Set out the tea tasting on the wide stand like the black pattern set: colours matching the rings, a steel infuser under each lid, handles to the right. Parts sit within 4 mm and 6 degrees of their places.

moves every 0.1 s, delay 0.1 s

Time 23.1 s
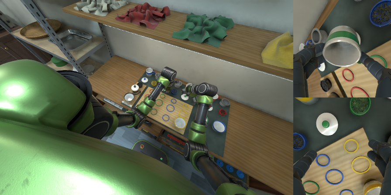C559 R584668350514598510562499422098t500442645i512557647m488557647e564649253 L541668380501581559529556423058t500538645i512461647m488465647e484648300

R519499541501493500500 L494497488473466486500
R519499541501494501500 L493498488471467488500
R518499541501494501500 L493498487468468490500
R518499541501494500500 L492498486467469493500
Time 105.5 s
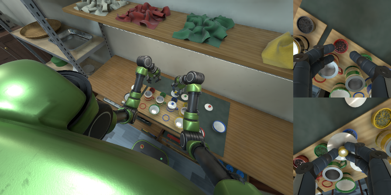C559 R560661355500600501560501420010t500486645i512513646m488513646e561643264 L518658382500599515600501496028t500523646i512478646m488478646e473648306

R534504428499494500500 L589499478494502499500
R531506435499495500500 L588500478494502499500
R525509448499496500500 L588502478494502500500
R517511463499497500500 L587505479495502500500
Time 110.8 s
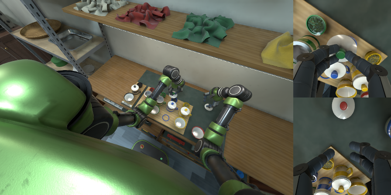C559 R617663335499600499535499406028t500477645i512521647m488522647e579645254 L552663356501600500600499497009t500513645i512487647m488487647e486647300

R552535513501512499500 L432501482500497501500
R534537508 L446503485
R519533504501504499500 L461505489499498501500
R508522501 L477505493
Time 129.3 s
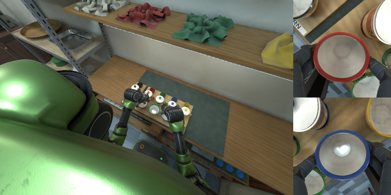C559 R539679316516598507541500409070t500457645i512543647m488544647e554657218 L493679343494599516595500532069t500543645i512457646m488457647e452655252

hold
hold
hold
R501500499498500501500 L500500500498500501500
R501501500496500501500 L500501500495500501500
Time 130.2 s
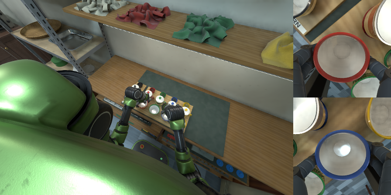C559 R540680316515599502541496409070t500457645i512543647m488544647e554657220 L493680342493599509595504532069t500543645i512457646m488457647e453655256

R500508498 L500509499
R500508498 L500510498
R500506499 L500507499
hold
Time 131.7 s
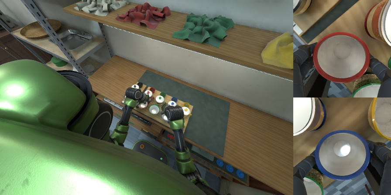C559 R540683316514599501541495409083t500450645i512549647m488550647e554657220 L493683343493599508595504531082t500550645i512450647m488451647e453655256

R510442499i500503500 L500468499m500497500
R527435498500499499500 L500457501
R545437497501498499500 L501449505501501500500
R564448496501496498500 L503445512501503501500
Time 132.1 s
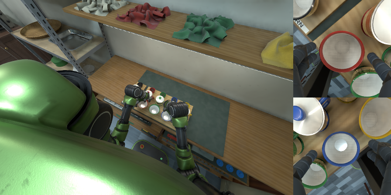C558 R543668317514599501541495409097t500442645i512557647m488556647e553656227 L493675343493599508595504531098t500558645i512444646m488443647e455656259

R577461496502495497500 L506446520502505501500
R585475496503494497500 L509453531503508501500
R589485496503493497500 L511462540505512500500
R590492496504493497500 L513474548506515499500
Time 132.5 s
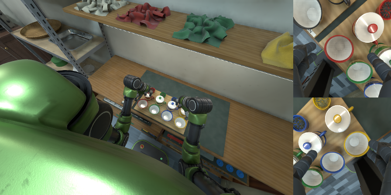C559 R564654316516599504546496411097t500442645i512557647m488556647e557655233 L495659348493599511596504527098t500558645i512444646m488443647e460657274

R591496496504493496500 L514484552507518499500
R591499496504493496500 L515492554508518499500
R591500495504493496500 L515497553508518498500
R588501495504494497500 L513500549507515498500
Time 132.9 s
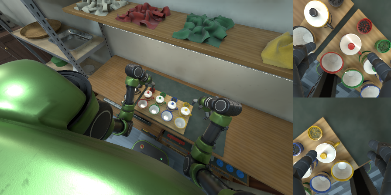C559 R592652315519598510552498415097t500442645i512557647m488556647e564654236 L499652364496598518599502510098t500558645i512444646m488443647e464654290

R582502496503495497500 L512501543506513498500
R566502496503497498500 L509502533504509499500
R549503497502498498500 L506503523503506499500
R529502497501499499500 L503503513
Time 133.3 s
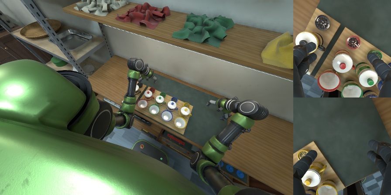C559 R618653314520597514557500418097t500442645i512557647m488556647e574652239 L503653379501597525600500495098t500558645i512444646m488443647e466651300

R514501498
hold
hold
hold
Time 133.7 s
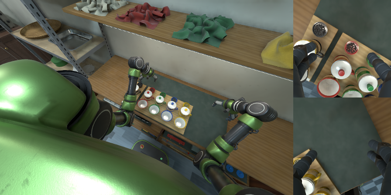C559 R626653313521597515558500419097t500442645i512557647m488556647e577651240 L504653382502597526600500492098t500558645i512444646m488443647e467651302

hold
hold
hold
R499500500
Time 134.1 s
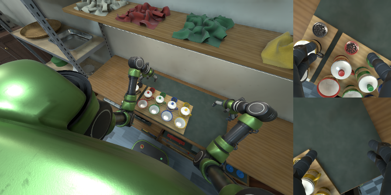C559 R626654313521597515558500419097t500442645i512557647m488556647e577651240 L504654382502597526600500493098t500558645i512444646m488443647e467651302

hold
hold
hold
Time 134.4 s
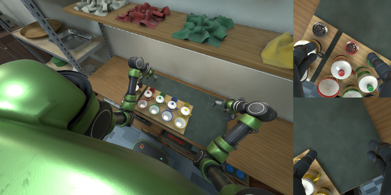C559 R626654314521597515558500419097t500442645i512557647m488556647e577651240 L504654382502597526600500493098t500558645i512444646m488443647e467651302

R499499499
done
